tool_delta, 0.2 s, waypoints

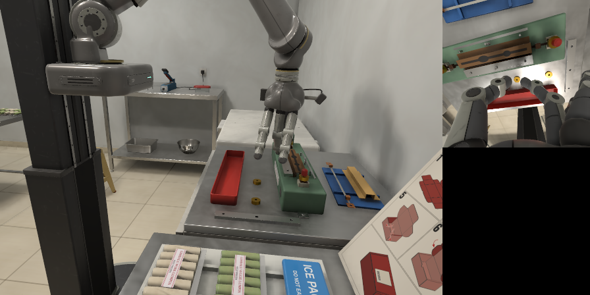R 173 231 732, 2 100 5, -39 5 -92, 17, tips 0 -21 176, 30 125 157, 0 19 178, -30 125 157. Base. Camera 366, 1 32 95, 100 -3 0

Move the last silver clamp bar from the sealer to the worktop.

R499477502500503551501t500500500i500500501m500499500r500500500 B500500499
